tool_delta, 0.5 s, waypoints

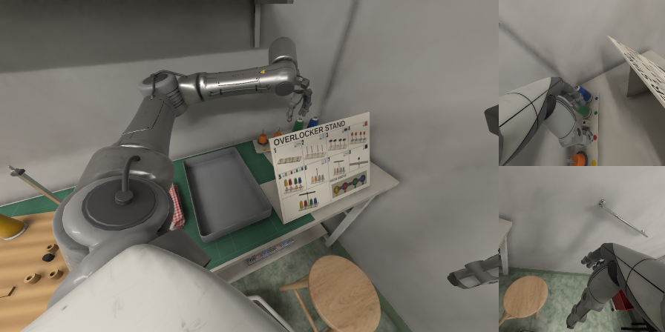R 310 229 47, 0 100 0, 99 0 -10, 104, tips 9 -10 133, 25 112 135, 7 113 135, -11 113 131. L 183 311 598, 0 100 4, -76 2 -65, 56, tips 13 -15 134, 25 -87 135, 7 -87 136, -11 -44 71. Base. Camera 551, 0 70 71, 100 0 0

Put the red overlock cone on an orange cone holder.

R500500500500500500500t500500500i500500500m500500500r500500500 L534570483499501511501t500500500i500500500m500500500r500500500 B500500499
